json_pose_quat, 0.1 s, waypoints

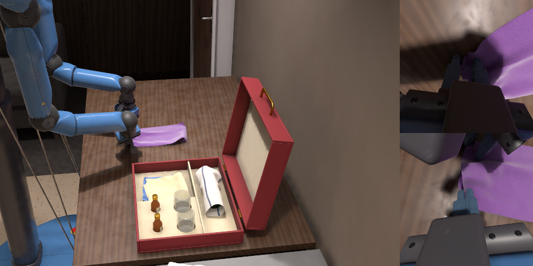R 361 46 27, -3 62 -79, 92 32 21, 2. L 362 150 15, -6 6 -100, 78 -62 -8, 23. Base. Camera 366 -1736 1172, 14 84 -53, 99 -16 1
{"right": {"position": [0.361, 0.046, 0.027], "rotation": [0.194, -0.519, -0.790, -0.262], "gripper": 0.002}, "left": {"position": [0.362, 0.150, 0.015], "rotation": [0.038, -0.899, -0.435, 0.015], "gripper": 0.023}, "base": [0.000, 0.000, 0.000]}

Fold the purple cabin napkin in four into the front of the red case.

{"right": {"position": [0.362, 0.046, 0.027], "rotation": [0.193, -0.520, -0.790, -0.261], "gripper": 0.000}, "left": {"position": [0.357, 0.153, 0.013], "rotation": [0.039, -0.899, -0.435, 0.016], "gripper": 0.030}, "base": [0.001, 0.000, 0.000]}
